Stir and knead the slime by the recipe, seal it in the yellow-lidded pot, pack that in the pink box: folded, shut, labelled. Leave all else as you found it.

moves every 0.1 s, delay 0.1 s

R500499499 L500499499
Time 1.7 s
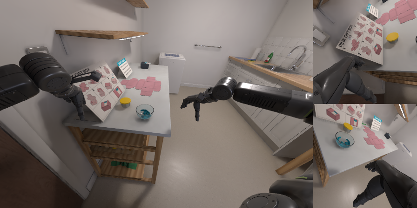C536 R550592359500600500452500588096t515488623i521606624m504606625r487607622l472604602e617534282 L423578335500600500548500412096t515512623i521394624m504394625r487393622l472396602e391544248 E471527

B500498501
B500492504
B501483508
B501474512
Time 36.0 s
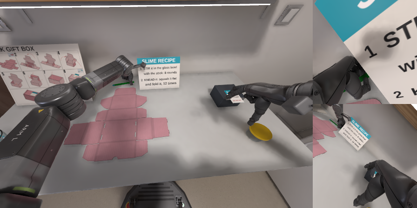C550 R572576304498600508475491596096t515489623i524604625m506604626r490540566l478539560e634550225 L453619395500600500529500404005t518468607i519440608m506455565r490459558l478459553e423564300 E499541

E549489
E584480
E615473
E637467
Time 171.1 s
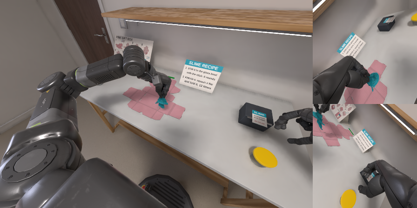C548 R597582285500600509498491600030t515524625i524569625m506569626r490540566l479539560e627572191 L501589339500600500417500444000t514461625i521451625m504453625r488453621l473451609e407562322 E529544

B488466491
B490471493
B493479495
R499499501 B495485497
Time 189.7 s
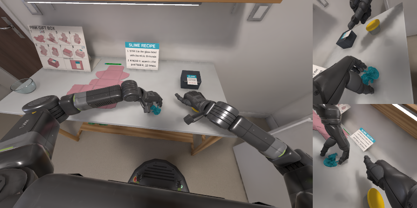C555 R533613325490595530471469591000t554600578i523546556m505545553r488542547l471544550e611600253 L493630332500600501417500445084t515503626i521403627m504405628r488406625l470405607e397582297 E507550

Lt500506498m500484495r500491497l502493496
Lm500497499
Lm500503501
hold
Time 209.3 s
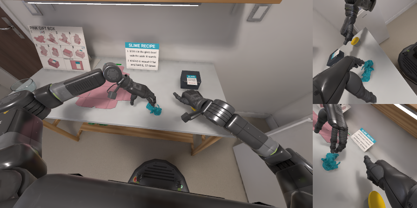C555 R531614327490595529471469591000t554600578i523546556m505545553r488542547l471544550e607603254 L481617329500600500401500514096t515512623i521394624m504394625r488393621l472396602e394574298 E507550

L515523497500513500500e518510509
L506527498e507510501
L500519499e501507498
R500499499 L499508498
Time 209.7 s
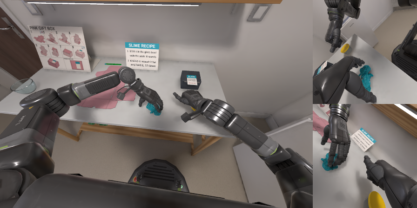C555 R531614327490595529471469591000t554600578i523546556m505545553r488542547l471544550e607603254 L487627328499600499404499530096t515512623i521394624m504394625r488393621l472396602e399578300 E507550

hold
L500499499
hold
Lt500496501i500501500m500502500r500502500l500501500
L500502499t500487502i500506501m500507500r500508500l500505503
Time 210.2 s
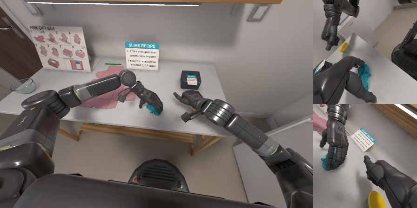C555 R531614327490595529471469591000t554600578i523546556m505545553r488542547l471544550e608603254 L487628328499600500404500529096t515511623i521395624m504394625r488393621l472396603e399578299 E507550

L500507499500500499500t500482502i500511501m500512500r500513500l500508504
L500507499t500485501i500514501m500513500r500513500
Lt500488500i500512500m500512500r500513500l500507503
L500499500501499500500t500489500i500511500m500512500r500513500l500506503
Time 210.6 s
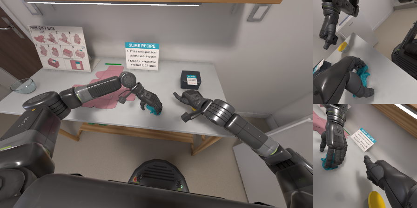C555 R531614327490595529471469591000t554600578i523546556m505545553r488542547l471544550e608603254 L487630328500600499404500529070t515493625i521409626m504408625r488409621l472404607e399579299 E507550

Lt500487500i500511500m500512500r500513500l500510503
Lt500487500i500512500m500512500r500512500l500514502
Lt500490500i500512500m500512500r500512500l500514501
Lt500493500i500512500m500512500r500511500l500511500
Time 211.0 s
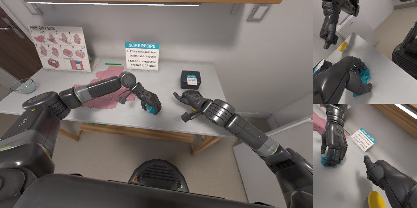C555 R531614327490595529471469591000t554600578i523546556m505545553r488542547l471544550e608603254 L487630328500600500404500528041t515479625i521423626m504422625r488424621l472420610e399579299 E507550

Lt500498500i500505500m500510500r500505500l500509500
Lt500498500i500505500m500505500r500503500l500504500
Lm499500500r500504500l500505500
Lt501492498i500506499m500501499r500506500l500506500
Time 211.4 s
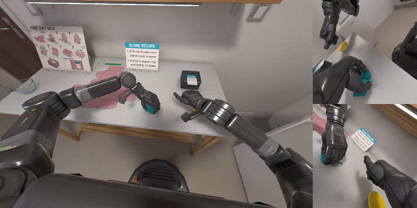C555 R531614327490595529471469591000t554600578i523546556m505545553r488542547l471544550e608603254 L487630328500600500404500528030t515476625i521430626m504430625r488431621l472428610e399579299 E507550

Lt500499500i500501500m500502500r500501500l500501500
Lr500498500
hold
hold
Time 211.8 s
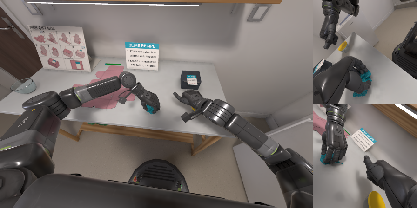C555 R531614327490595529471469591000t554600578i523546556m505545553r488542547l471544550e608603254 L487630328500600500404500528028t515474625i521432626m504431626r488431622l472429610e399579299 E507550

hold
hold
Lm500501500
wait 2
Lt500503500i500497500m499498500r500497500l500497500
Lt500509500i500491500m499491500r500492500l500492500
Lt500514500i500486500m499484499r500488500l501490500
Lt500517500i500483500m500481499r500483500l500484499
Lt500518500i500483500m501482500r500484500l500484497
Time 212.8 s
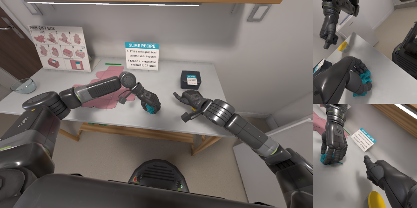C555 R531614327490595529471469591000t554600578i523546556m505545553r488542547l471544550e608603254 L487630328500600500404500528049t515484625i521421626m503420625r488421622l473420610e399579299 E507550

Lt500519499i500482499m501483500r500483500l499484495
Lt500518499i500483499m500483500r500485500l500486494
Lt500514498i500487499m500487500r500485500l500489495
Ll500494497
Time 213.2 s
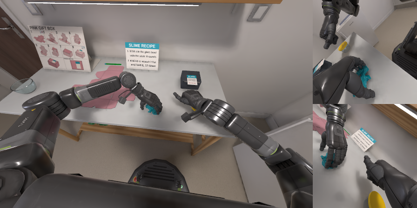C555 R531614327490595529471469591000t554600578i523546556m505545553r488542547l471544550e608603254 L487630328500600500404500528088t515504624i521401625m504401625r487403622l472402605e399579299 E507550

hold
hold
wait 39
L499493499
L496475499
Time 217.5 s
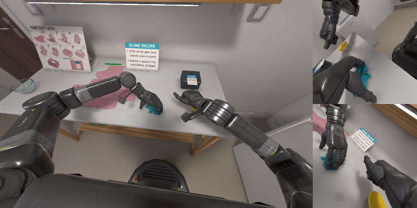C555 R531614327490595529471469591000t554600578i523546556m505545553r488542547l471544550e608603254 L487630328500600500404500528096t515512623i521396625m504394625r487393622l472396602e399579299 E507550

R493501500 L491462501500496500500
R473507503e478512515 L481469502500486500500
R453513507e461520525 L471482504500476500500
R442516509e451522527 L464491505499470500500
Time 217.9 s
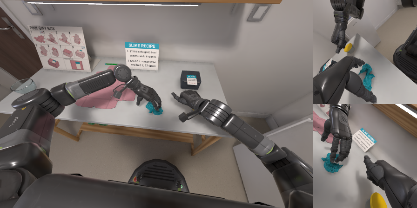C555 R524616329490595529471469591000t554600578i523546556m505545553r488542547l471544550e599607260 L481618329500600501401500516096t515512623i521396625m504394625r487393622l472396602e390573295 E507550

R442516508 L462493506500470500500
R443516508501499500500 L463493505500470500500
R446516508 L464493505500471500500
R447518508 L463493505500470500500
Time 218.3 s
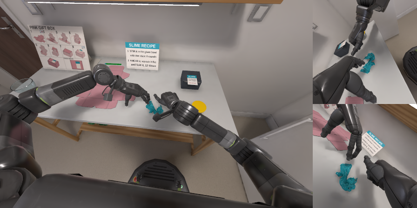C555 R501623333490595529470469590000t554600578i523546556m505545553r488542547l471544550e578614268 L466615332500600500404500472096t515512623i521396625m504394625r487393622l472396602e377568282 E507550

R455521507e460507508 L468494505500474500500
R472527503e478507499 L482496502500485500500
R490530501e493507492
R500525500e500507491 L502498500
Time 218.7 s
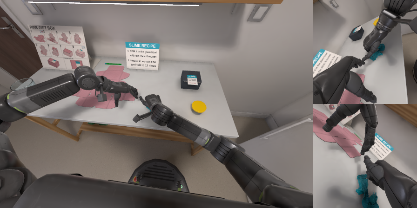C555 R485633335491595529470469590000t554600578i523546556m505545553r488542547l471544550e568617268 L456614334501600500416501446096t515512623i521396625m504394625r487393622l472396602e373565275 E507550

R502517500e501505493
R501514499e500504495
R500512499e500502496 L500499499
R501508499
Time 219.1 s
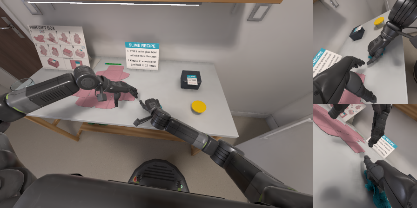C555 R484640335490595530470468590000t554600578i523546556m505545553r488542547l471544550e568619266 L456613334501600500416500446096t515512623i521396625m504394625r487393622l472396602e372565275 E507550

hold
hold
R502499499
R503480498
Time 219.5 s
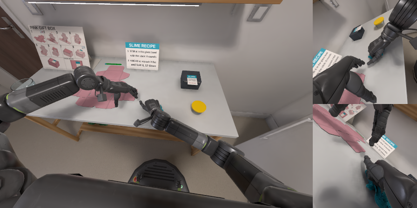C555 R484640335490595530470468590000t554600578i523546556m505545553r488542547l471544550e568619267 L455614334501600500416500446096t515512623i521396625m504394625r487393622l472396602e372565276 E507550

R508461498
R519454496
R532461493e525489506
R543469490e535489499
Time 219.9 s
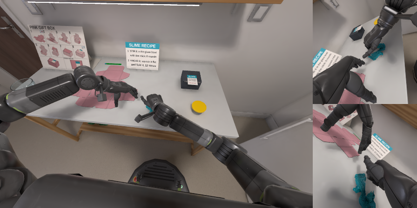C555 R492625334490595530470469590000t554600578i523546556m505545553r488542547l471544550e573615269 L456614334501600500416500446096t515512623i521396625m504394625r487393622l472396602e373565275 E507550

R548473489e540488494
R549474489e541487491
R544477490e537487491
R525486494e521491495
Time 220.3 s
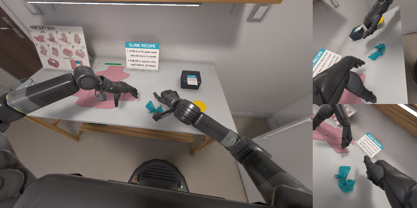C555 R511614330490595530470468590000t554600578i523546556m505545553r488542547l471544550e589610266 L455614334501600500416500446096t515512623i521396625m504394625r487393622l472396602e372565275 E507550

R508495498
hold
hold
hold
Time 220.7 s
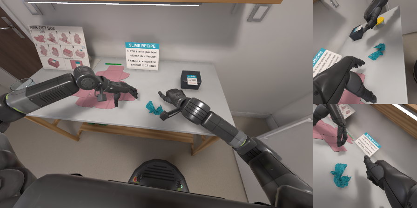C555 R512613329490595529470469590000t554600578i523546556m505545553r488542547l471544550e591609266 L455614334501600500416500446096t515512623i521396625m504394625r487393622l472396602e372565275 E507550

hold
R502499499 L502498499
hold
L502499499
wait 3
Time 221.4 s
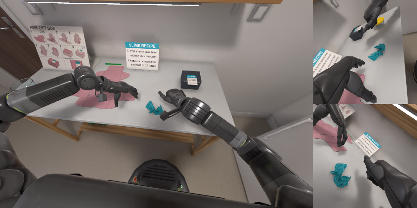C555 R513613329490595529470469590000t554600578i523546556m505545553r488542547l471544550e591609266 L456614334501600500416500446096t515512623i521396625m504394625r487393622l472396602e372565276 E507550

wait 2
R520500497 L519501497500513500500e510502515
R539500495 L538503495500526500500
R550500494500501500500 L548503495500533501500
R546499495 L547503495500533501500
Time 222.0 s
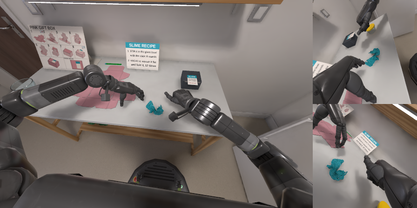C555 R526614328491595530470469590000t554600578i523546556m505545553r488542547l471544550e603606258 L468615332500600500404500473096t515512623i521396625m504394625r487393622l472396602e380568286 E507550

R528499496 L545504495500533500500
R510499498 L544505494500532500500
L538509495500528500500
L530514496500522500500
